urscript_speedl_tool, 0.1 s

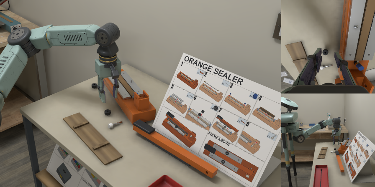R -97 709 1108, 0 100 0, 91 0 41, 39. Base. Camera 1630, 2 53 85, 100 -3 0

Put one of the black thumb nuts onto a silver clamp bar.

speedl(in_tool([-0.042, -0.032, 0.078, 0.00, 0.00, 0.00]), a=5)
rq_move(172)
set_base([0.000, 0.000, 0.00])
